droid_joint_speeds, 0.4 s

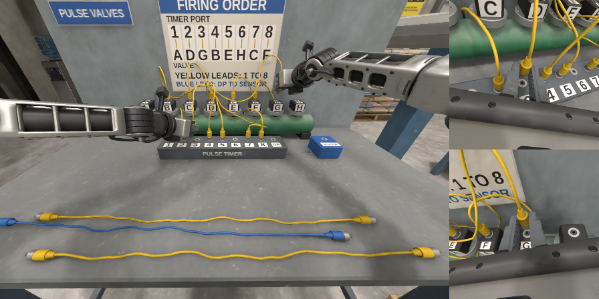R joints 110 26 -111 51 -90 30 24, 769 -212 204, 89 17 -43, 18 -98 0, 16. L joints 110 40 -117 99 -141 29 75, 628 110 101, 82 -38 -43, -42 -91 0, 16. Torso joints 283. Base. Head 0 32. Camera 129 0 327, 84 0 -54, 0 -100 0

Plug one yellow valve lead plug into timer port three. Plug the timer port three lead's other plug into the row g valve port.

[-0.03, 0.01, -0.05, 0.06, -0.09, -0.07, 0.13, 1.00, -0.13, -0.01, 0.07, 0.01, -0.15, 0.05, 0.07, 1.00, 0.000, 0.000, 0.000, 0.000, 0.00, 0.00]
